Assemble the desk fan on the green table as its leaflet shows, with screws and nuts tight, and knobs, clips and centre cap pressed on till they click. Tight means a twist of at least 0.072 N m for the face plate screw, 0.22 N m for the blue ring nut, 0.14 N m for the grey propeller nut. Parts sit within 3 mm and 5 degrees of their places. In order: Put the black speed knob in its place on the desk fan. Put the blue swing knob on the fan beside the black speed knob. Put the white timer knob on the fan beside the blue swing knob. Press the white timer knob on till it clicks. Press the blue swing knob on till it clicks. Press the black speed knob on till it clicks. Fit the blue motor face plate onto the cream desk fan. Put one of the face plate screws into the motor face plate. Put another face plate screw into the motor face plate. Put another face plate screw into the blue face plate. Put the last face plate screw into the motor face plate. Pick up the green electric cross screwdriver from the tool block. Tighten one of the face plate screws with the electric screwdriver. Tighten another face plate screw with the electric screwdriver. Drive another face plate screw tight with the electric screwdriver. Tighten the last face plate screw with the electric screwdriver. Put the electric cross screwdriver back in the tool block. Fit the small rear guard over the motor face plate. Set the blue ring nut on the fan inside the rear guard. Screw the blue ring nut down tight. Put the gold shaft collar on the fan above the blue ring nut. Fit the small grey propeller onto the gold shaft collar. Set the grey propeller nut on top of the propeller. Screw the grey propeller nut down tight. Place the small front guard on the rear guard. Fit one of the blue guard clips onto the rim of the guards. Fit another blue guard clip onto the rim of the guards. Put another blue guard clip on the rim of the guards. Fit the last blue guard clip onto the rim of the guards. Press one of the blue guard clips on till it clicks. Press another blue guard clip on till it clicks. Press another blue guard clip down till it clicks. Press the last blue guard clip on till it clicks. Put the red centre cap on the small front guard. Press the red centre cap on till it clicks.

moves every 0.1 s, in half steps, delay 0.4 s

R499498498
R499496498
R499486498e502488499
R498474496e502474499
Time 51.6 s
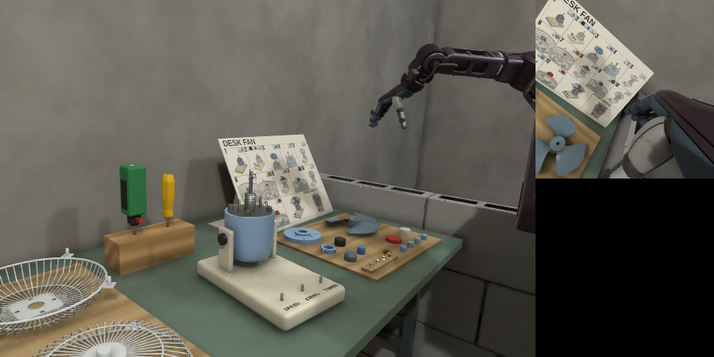C511 R591508516500600500431500572081t513490603i518589604m503590605r489590602l476588586e675471496

R498458496e500460500
R498448496e500454500
R499440498e500450500
R499442498e502450499
R501448497e502452499
R501454497e503456501
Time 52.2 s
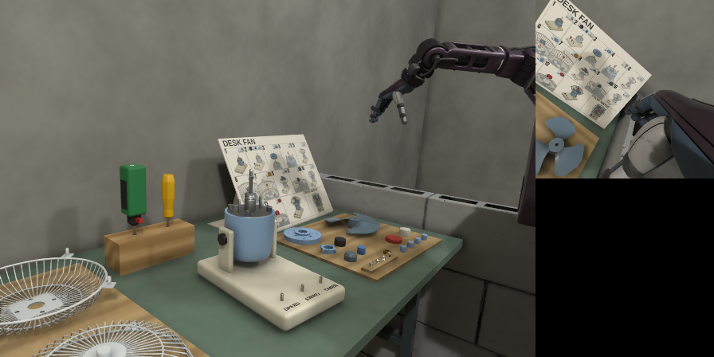C511 R591503516500600500431500572081t513490603i518589604m503590605r489590602l476588586e675464496

R499454498e503454501
R498454496e501452502
R498448496e500450500
R498448496e502450499
R499450498e502452499
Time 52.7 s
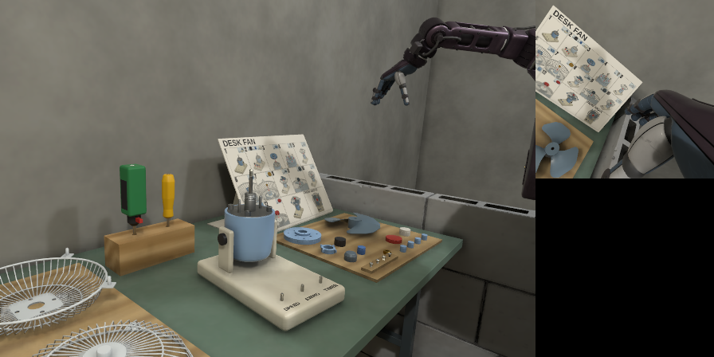C511 R591490516500600500431500572081t513490603i518589604m503590605r489590602l476588586e675453496

R499454498e503454501
R499452498e503454501
R499450498e503452501
R500450496e502452499
R500454496e503454501
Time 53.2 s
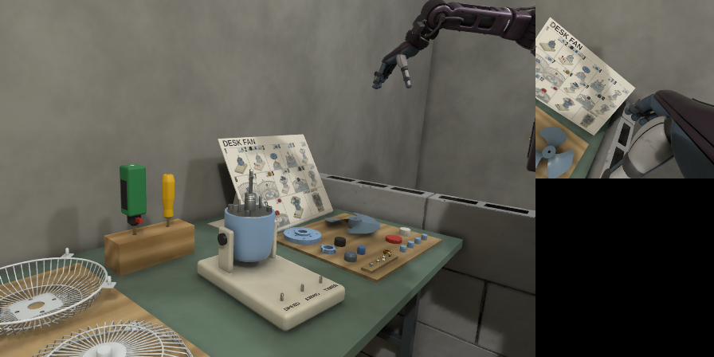C511 R591479516500600500431500572081t513490603i518589604m503590605r489590602l476588586e675441496

R498466496e503458503
R499480498e499472503
hold
hold
hold
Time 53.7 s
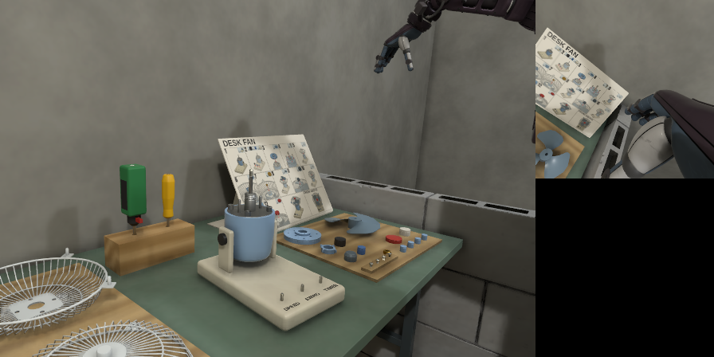C511 R591467516500600500431500572081t513490603i518589604m503590605r489590602l476588586e675430496

hold
hold
B502503501
B506513505
B512527510
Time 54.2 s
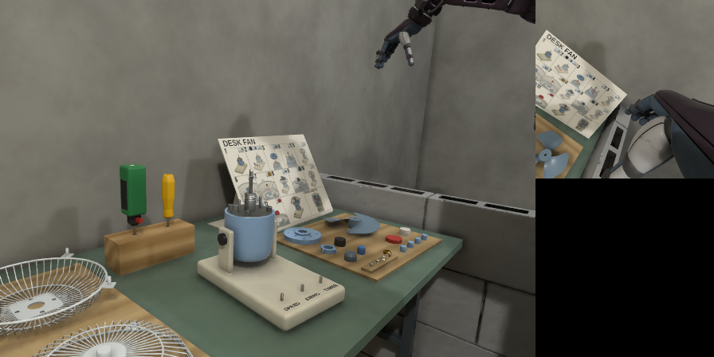C511 R591466516500600500431500572081t513490603i518589604m503590605r489590602l476588586e675428496

B518541514
B523550517
B525555520
R498500501 B524554520
B522549518
B517538513
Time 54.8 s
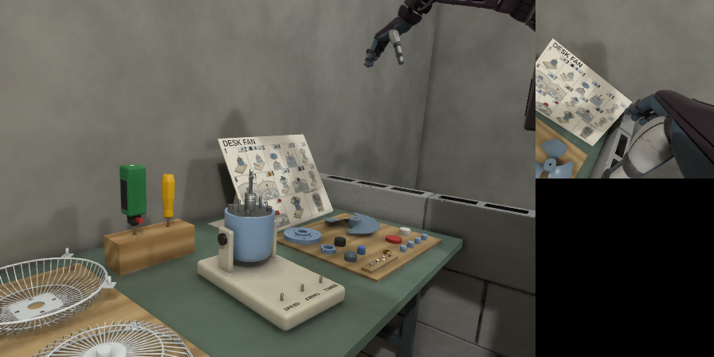C511 R576466509500600500429500570081t513490603i518589604m503590605r489590602l476588586e655428492

B511526509
hold
hold
hold
hold
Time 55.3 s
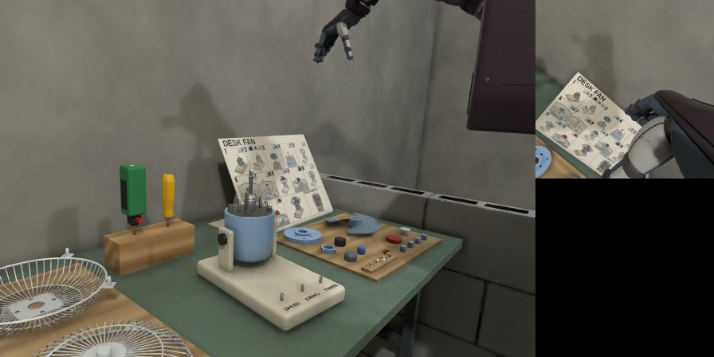C511 R542466496500600500425500566081t513490603i518589604m503590605r489590602l476588586e627428484

hold
hold
hold
hold
hold
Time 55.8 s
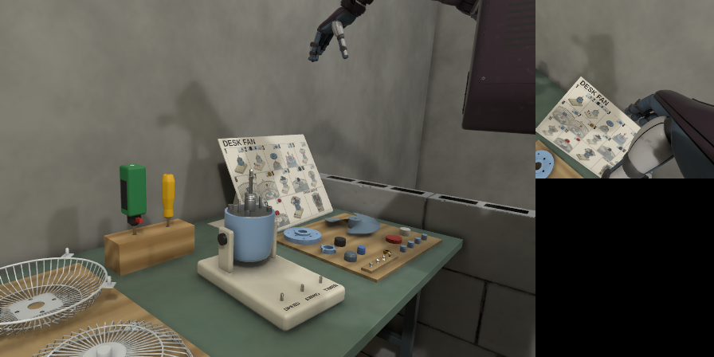C511 R542466496500600500425500566081t513490603i518589604m503590605r489590602l476588586e626428483

hold
hold
hold
Rr500499500
Ri501500500m501500500r500483501l501493503
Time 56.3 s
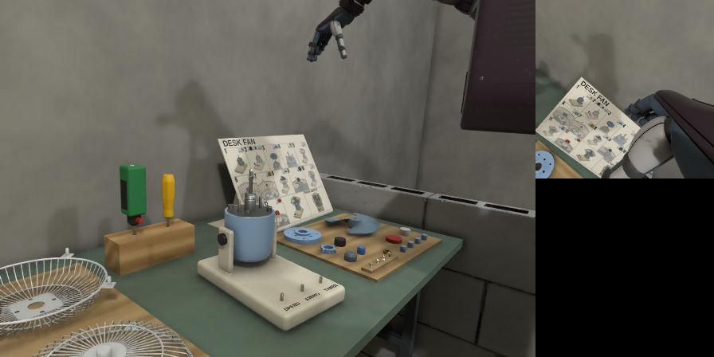C511 R541466495500600500425500566081t513490603i518589604m503590605r489590602l476588586e626428483

Ri502500500r501456489l503469505
Rm502500500r502447464l506449489
Rr502463455l505454465
Rr501486465l504476460
Rl501496474
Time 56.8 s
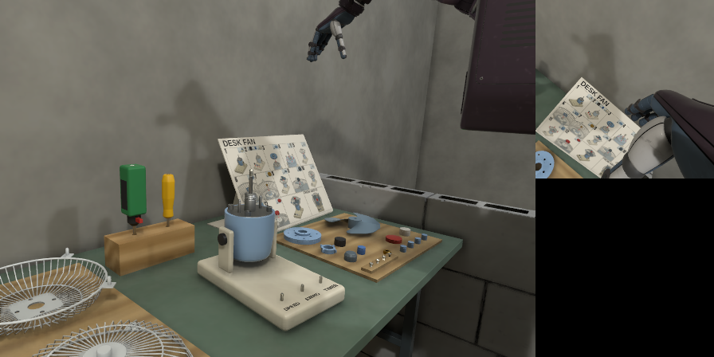C511 R541466495500600500425500566081t513490603i518589604m504590605r489580603l477584588e626428483

Rr500500496
Rr500500498
R497502493496500502500l500500499
R493506483489502505500
R487510469476504510500
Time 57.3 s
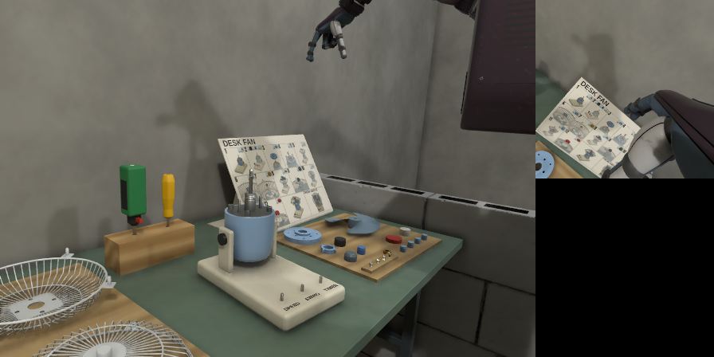C511 R541466495500600500425500566081t513489603i520589604m505590605r491533557l482533552e626428483

R481514451461508516500e505512507
R474514435445512523500e507514506
R470512419428518526500e508518508
R467502407414524528500e507526512
R465488402399532528500e508530514
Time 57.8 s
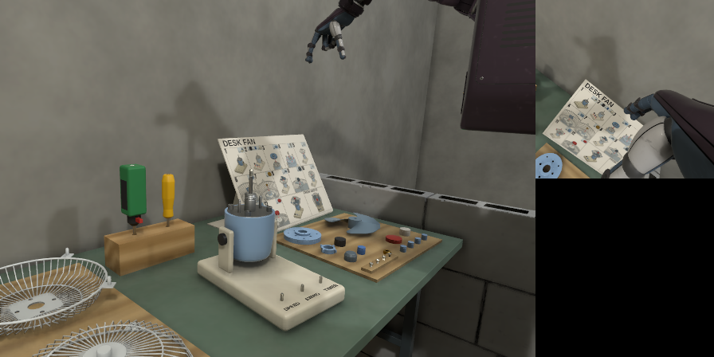C511 R539467491496599490426504567081t513489603i520589604m505590605r491533555l482533550e626430484

R465470406383540526500e511534515
R465452417370546521500e513536514
R464436437356554514500e514538513
R467430464344560506500e516540513
R469428498334564499500e516544513
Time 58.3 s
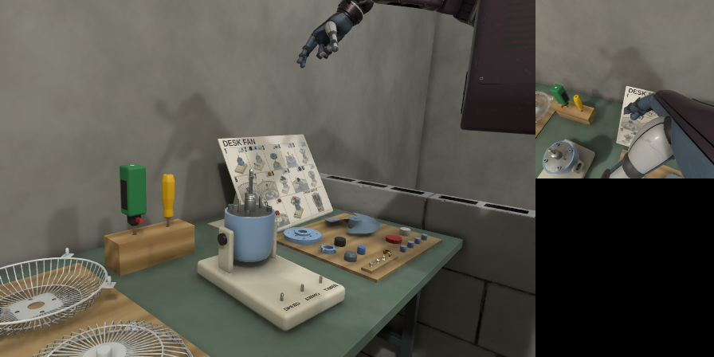C511 R531467470469570436435534568081t513489603i520589604m505590605r491533555l482533550e628435487

R475440532327566491500e520544511
R480462565319566483500e522546510
R488492590317566478500
R499528605314568472500
R512566604319568468500
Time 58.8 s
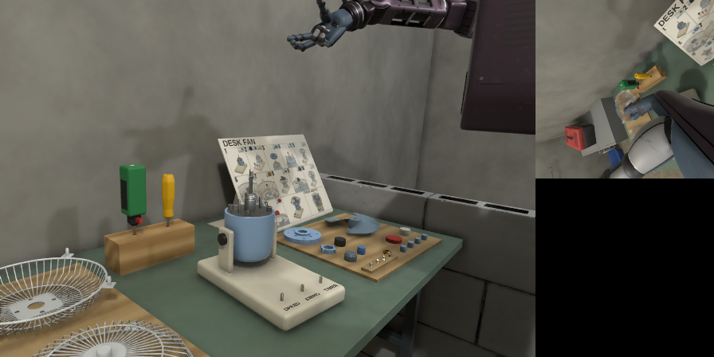C511 R522449461430474434454587515081t513489603i520589604m505590605r491533555l482533550e631444489

R527600593325566466500
R540624574330568464500
R552638550341568463500
R561642522351568461500
R570636496366566461500
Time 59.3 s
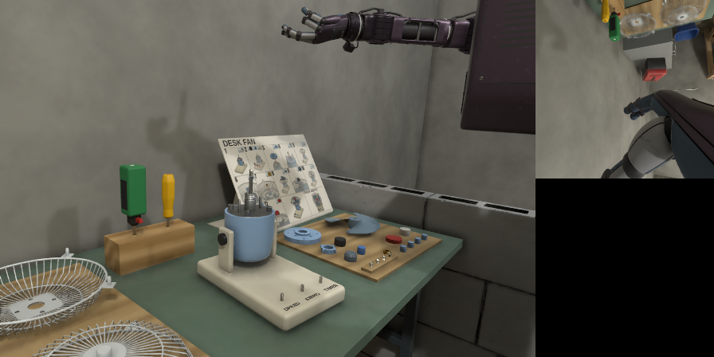C511 R521453487414471542449543426081t513489603i520589604m505590605r491533555l482533550e636453491

R575624477381562459500e523528497
R576610463394558460500e520524496
R573592456407552461500e520520496
R565572453424546465500
R557554454438538468500
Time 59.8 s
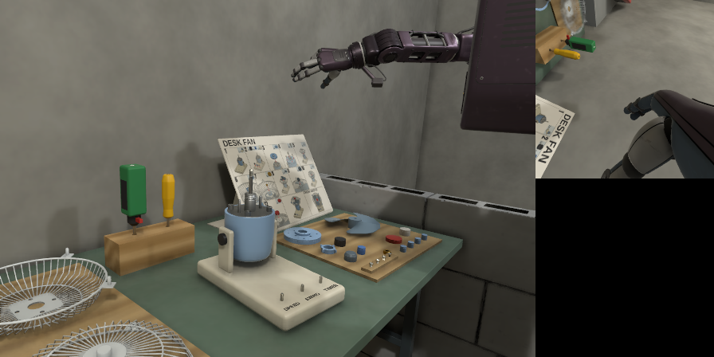C511 R536488495454567558413479455081t513489603i520589604m505590605r491533555l482533550e642459490

R544538462454530474500
R531526471468520481500
R518514481482512488500
hold
R500500496
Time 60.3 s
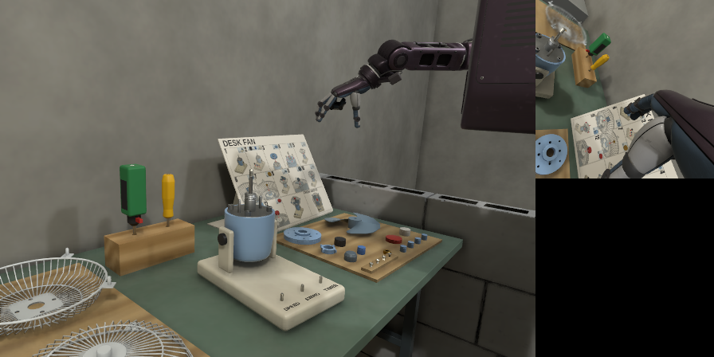C511 R553508484492599511400492504081t513489603i520589604m505590605r491533555l482533550e645463489

hold
hold
hold
hold
hold
R498498496
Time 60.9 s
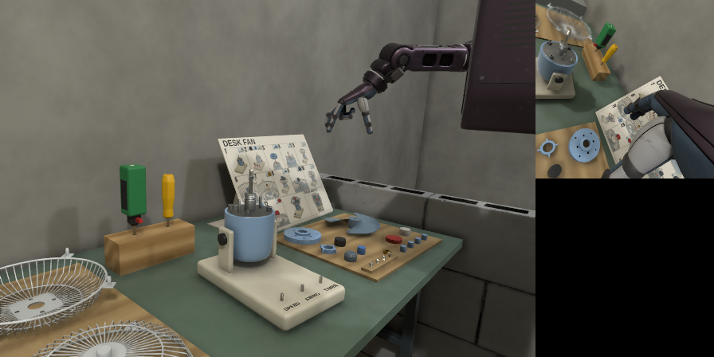C511 R556511481500600500401500512081t513489603i520589604m505590605r491533555l482533550e646463489

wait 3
R499522498t500506501i500492501m500493500
R499550498t500512501i500485501m500488500
R499584498t500512501m500488500
R499606498t500512500i500489500m500488500
R498620496t500512500i500495500m500488500
R499624498t500506500i500495500m500495500
R498624496t500506500i500496500m500495500
R501624497t500507500i500496500
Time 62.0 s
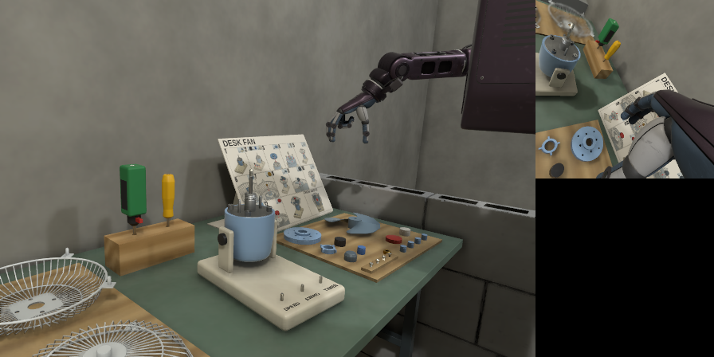C511 R556521481500600500401500512063t513501605i520575605m505578605r491533555l482533550e644467490

R501622497t500502500
R499616498t500510499i500494500m500494499r500501499l501500499e469554498
R499602498t500498500i501500500m500499500r500501500l501500500
R499586498i500501500
R501566497
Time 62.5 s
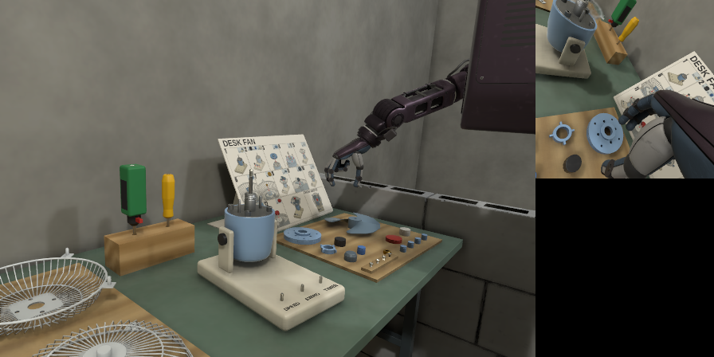C511 R556551481500600500401500511043t513513605i520568605m505568605r491533555l482533550e638479491

R499546498
R499526498
hold
hold
hold
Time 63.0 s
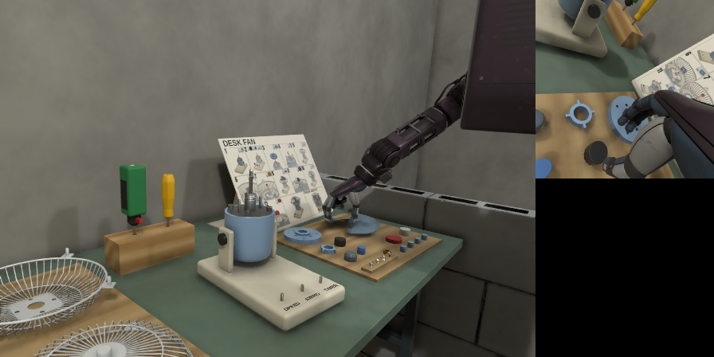C511 R556572481500600500401500512042t513512605i520567605m505567605r492534555l482533550e632490489

R501510497
R503522497
R503534497
R501536497
R501532497
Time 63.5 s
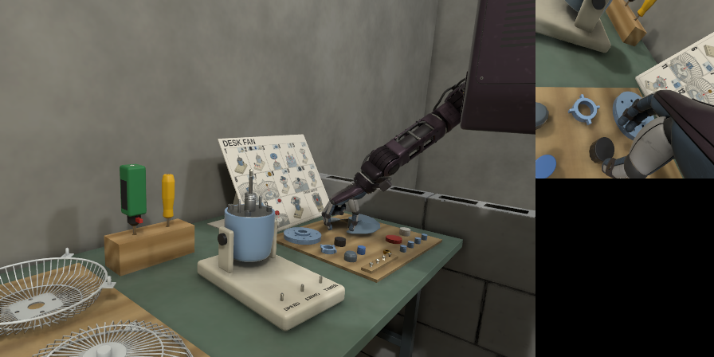C511 R556575481500600500401500512043t513512605i520567605m505567605r492534555l482533550e632491489

R501522497
R499512498
hold
hold
hold
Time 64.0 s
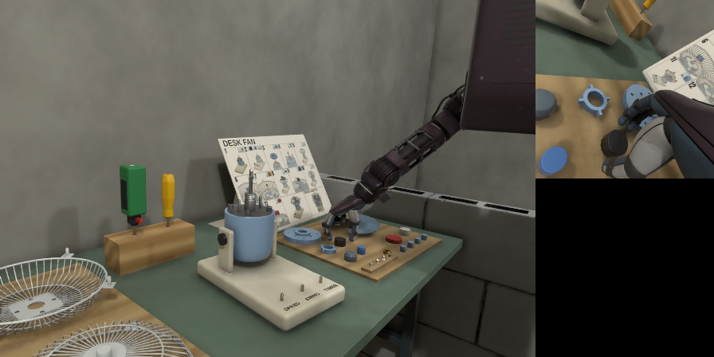C511 R557582480500600500401500512043t513512605i520567605m505567605r492534555l482533550e631496487

Rt500512500i500488500m500488500
hold
Rt500512500i500489500m500489500
Rt500506499i500497499m500497499l500500499
Rt501517495i499493498m500493497r500500498l500500498
Rt503527489i498488496m499488494
R499486498t503528489i498487496m499487494r500500498l500500498
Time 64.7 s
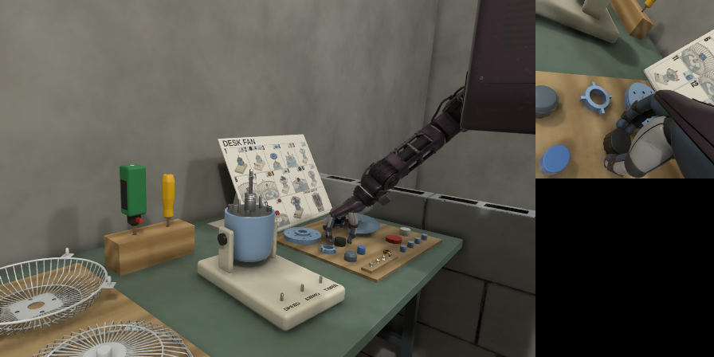C511 R557583480500600500401500512026t513520605i520557606m505558606r492534555l482533550e631496487

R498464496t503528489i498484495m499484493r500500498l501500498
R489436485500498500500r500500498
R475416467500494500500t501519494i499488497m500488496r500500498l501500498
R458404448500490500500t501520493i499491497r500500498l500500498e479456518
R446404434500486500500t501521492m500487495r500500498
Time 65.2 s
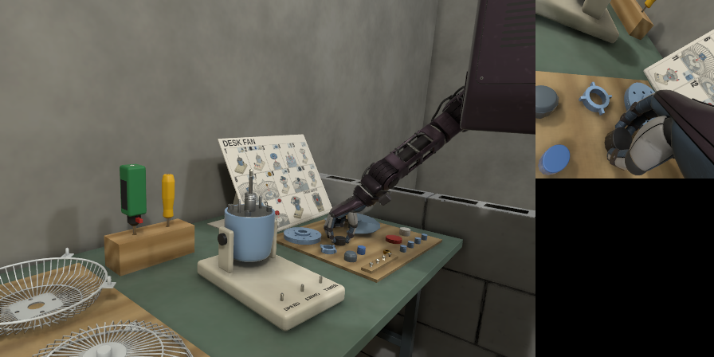C511 R557582480500600500401500512021t513523604i520557605m505557605r492534553l482533548e631495487

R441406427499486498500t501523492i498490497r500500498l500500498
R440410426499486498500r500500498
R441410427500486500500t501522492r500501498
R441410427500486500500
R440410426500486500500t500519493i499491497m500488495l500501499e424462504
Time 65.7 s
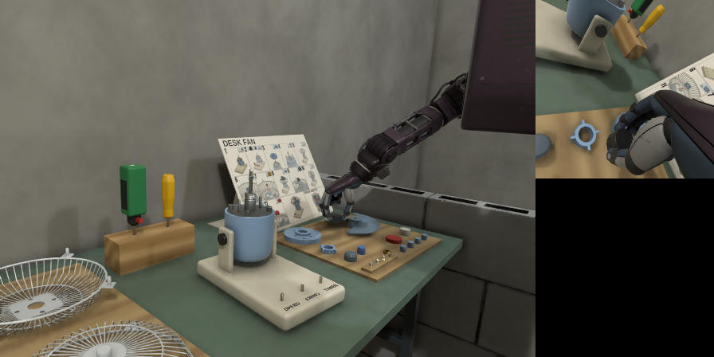C511 R549562471499600500400499505020t513523604i520554605m505557605r492534550l482533545e627486491

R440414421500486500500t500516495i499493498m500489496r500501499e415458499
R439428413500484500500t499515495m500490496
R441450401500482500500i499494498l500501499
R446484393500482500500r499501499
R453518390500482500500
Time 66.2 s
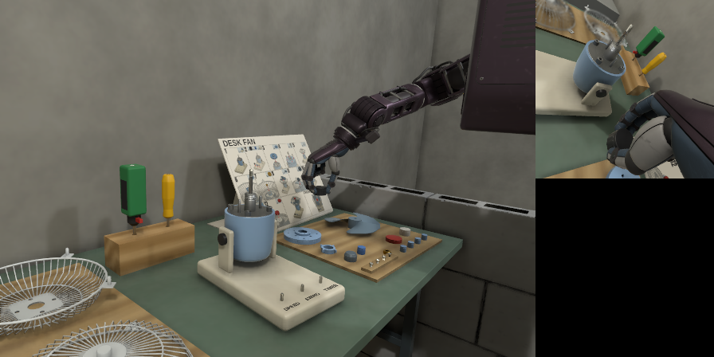C511 R535541454500600500400500494020t513523604i520554605m505557605r492535548l482534544e610478492

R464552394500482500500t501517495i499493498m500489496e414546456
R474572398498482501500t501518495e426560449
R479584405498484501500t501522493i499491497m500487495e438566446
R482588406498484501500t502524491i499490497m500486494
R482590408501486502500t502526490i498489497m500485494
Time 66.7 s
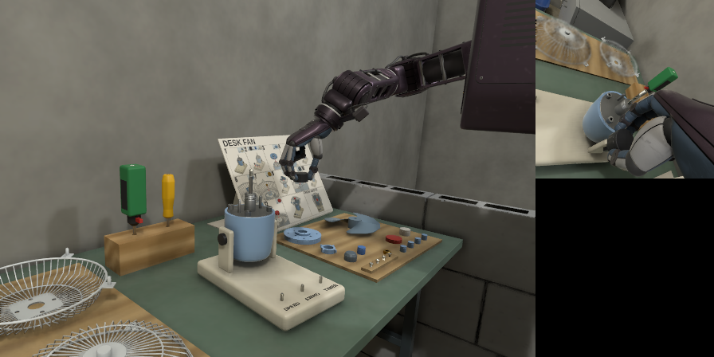C511 R522535431500600500402500480021t512523604i520554605m505557605r491536547l482535543e586481485

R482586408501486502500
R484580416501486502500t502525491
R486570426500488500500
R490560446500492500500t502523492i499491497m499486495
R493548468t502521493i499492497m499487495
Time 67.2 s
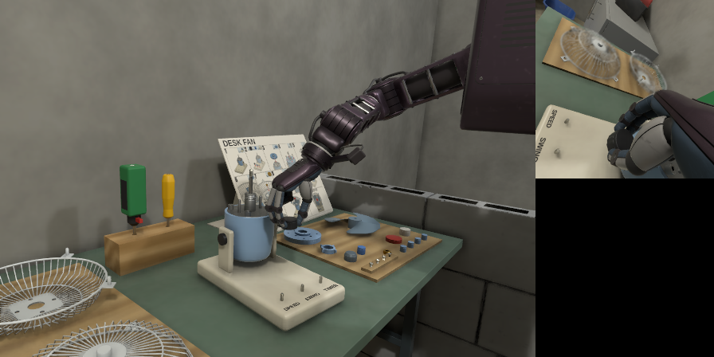C511 R517555409500600500405500467020t512523604i520554605m505557605r491536547l482535543e573497471

R498534486501498502500t502520493i499493497m499488495
R500518496t501513497i499496499m500491497
Rt501512497e497498499
Rt501514496i499495499m500490496
hold
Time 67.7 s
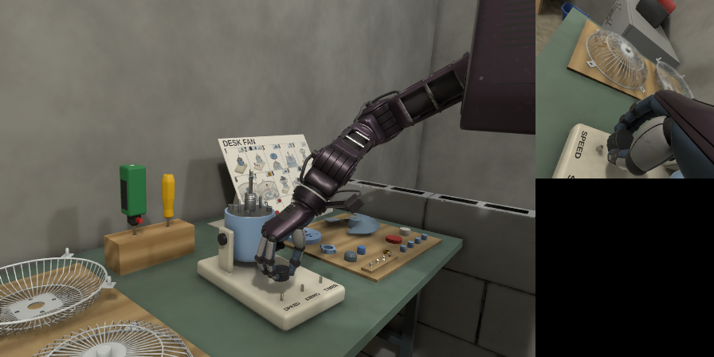C511 R514570395501600500408500461020t512523604i520554605m505557605r491536547l482535543e569507460

hold
Rt501516495
R501500497
R504502494i499494498
R506502493t501517495
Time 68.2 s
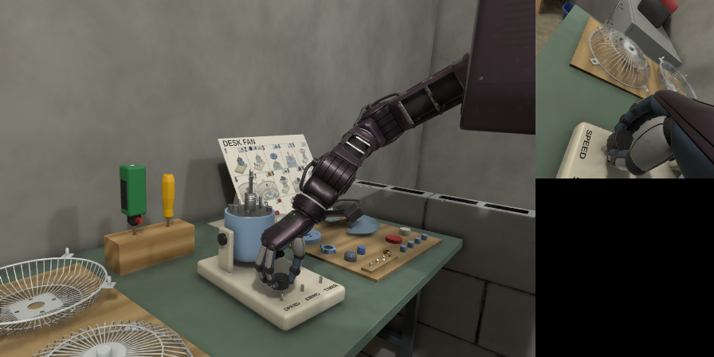C511 R514571395500600500408500460021t512522604i519554605m505557605r491536547l482535543e569507460

R506502493i499493498m500489496
R505504496t501518495
R503508497
R501512497
R499512498
R499512498
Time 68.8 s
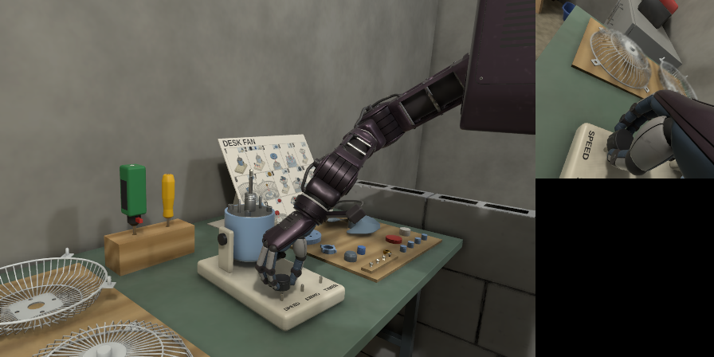C511 R515571394500600500408500460020t513522604i519554605m505557605r491536547l482535543e569508459

R500510500t500517495i499494498
R500510500
R500510500
R499510498
R499510498
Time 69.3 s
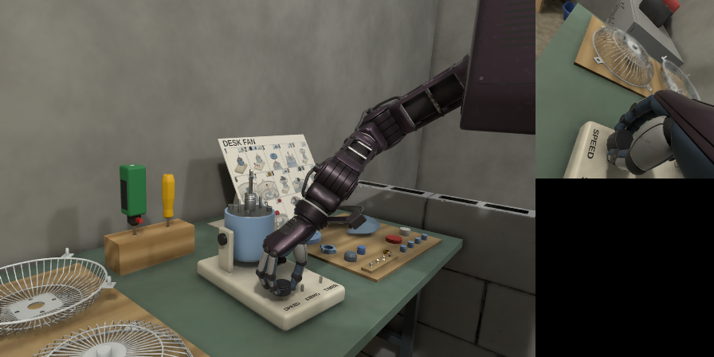C511 R515574394500600500408500460020t512523604i519554605m505557605r491536547l482535543e570509458

R499510498
hold
R499504498
R499500498
Rt501519493i499493498
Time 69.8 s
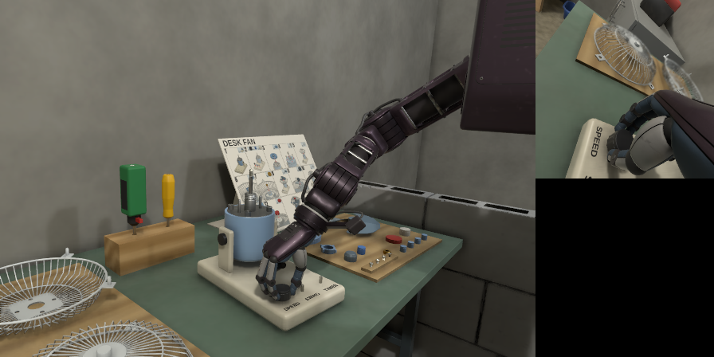C511 R515576394500600500408500460021t512522604i519554605m505557605r491536547l482535543e570510458

hold
hold
Rt501519494
hold
Rt501517495i499494498m500490496
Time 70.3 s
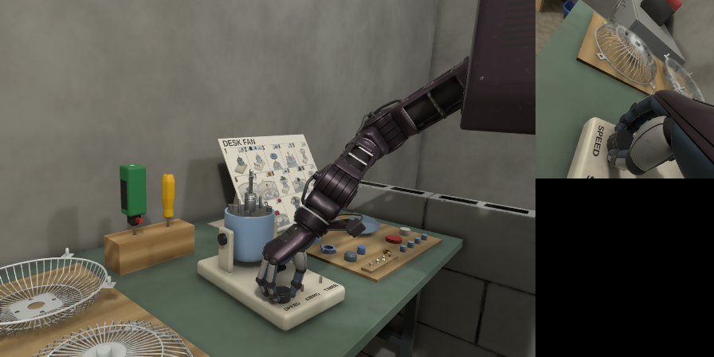C511 R515577394500600500408500460020t512522604i519554605m505556605r491536547l482535543e571511458

Rt500508498i500497499m500495498
Rt500499500i500501500m500501500
Rt500498500i500503500m500503500
Rt500496500i500505500m500505500
Rt500494500i500508500m500507500r500500501l500500501
Rm500505500r500498505l500498504
Rt501497500r500499504l500499503
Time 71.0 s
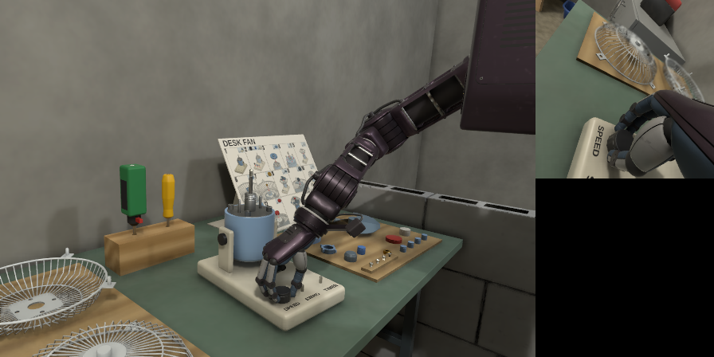C511 R515577394500600500408500460023t512520604i520555605m505557605r491536547l482535543e571511458

Rm501500500l501498505
Rr501498503
R502498499r501498503l501499503
R503484501
R503466507l500500501
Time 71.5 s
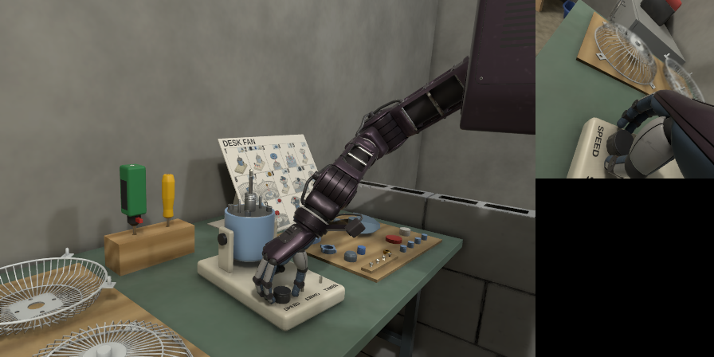C511 R515577394500600500408500460036t512515604i520563605m505564605r491534551l481534546e571511457

R513452529500506500500r500501501
R526450561500512500500
R535450587500518500500
R540454598499518498500r499501501e559460577
R542456599499520498500e564456573
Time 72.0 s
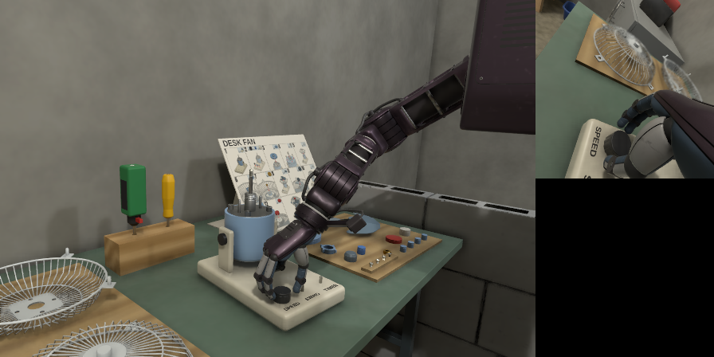C511 R515573395500600500408500460036t513515604i520563605m506564605r492533554l482532549e571508461

R545462600499520498500
R550470598500520500500
R555478598502520499500
R562490595502520499500e598474545
R569502595502520499500e603472539
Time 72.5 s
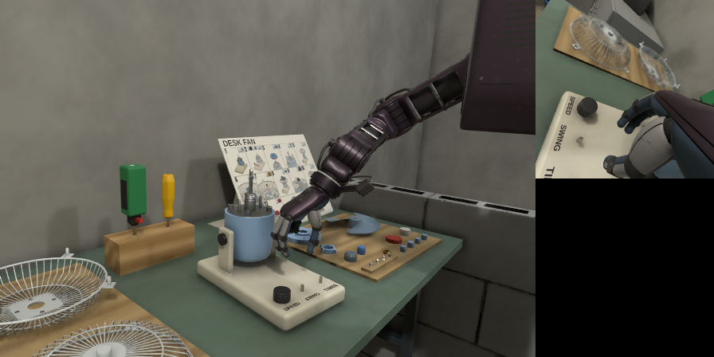C511 R524562416500600500403500474036t513515604i520563605m506564605r491534555l482532550e586500478

R572514589500518500500
R577524585499518498500
R579532577499516498500
R580536577501516497500
R578538576502516499500
